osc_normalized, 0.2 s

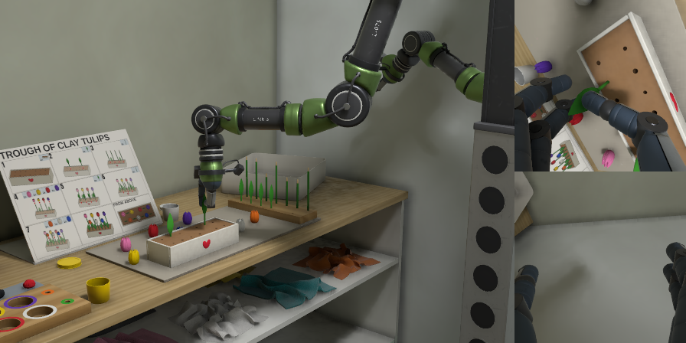R 572 -253 412, 99 -7 -12, 12 0 99, 126, tips 0 -75 146, 12 74 147, -12 74 147. L 483 463 115, 41 -21 -89, -79 42 -46, 2, tips 0 -9 136, 12 -37 146, -12 -18 149. Base. Camera -872 1472 611, 73 -64 -23, -66 -75 0

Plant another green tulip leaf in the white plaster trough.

[0.000, 0.000, 0.000, 0.000, 0.000, 0.000, -1.00, 0.000, 0.000, 0.000, 0.000, 0.000, 0.000, 0.000, 0.000, 0.000, 0.001, 0.000, -0.006, 0.004, 0.006, 0.000, 1.00, 0.000, 0.000, 0.000, 0.000, 0.000, 0.000, 0.000, 0.000, 0.000, 0.000, 0.000, 0.000]
